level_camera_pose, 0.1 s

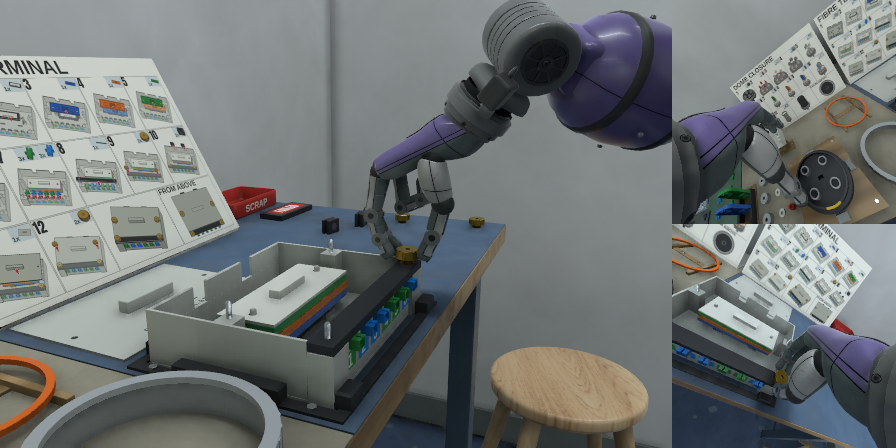R 71 175 580, 0 100 0, -86 -1 51, 21, tips 14 28 124, 25 64 125, 6 64 125, -10 43 56. L -212 -10 151, 0 100 0, 91 0 -42, 96, tips 15 12 123, 21 -106 124, 4 -106 125, -13 -107 122. Base. Camera 245, 0 25 97, 100 1 0
R518544395500600500414499551021t500500500i500500500m500500500r500500500 L447498288500600500591500458096t500500500i500500500m500500500r500500500 B500500500

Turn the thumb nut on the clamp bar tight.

R518544395500600500401500512029t500496500i500504500m500505500r500499505 L447497288
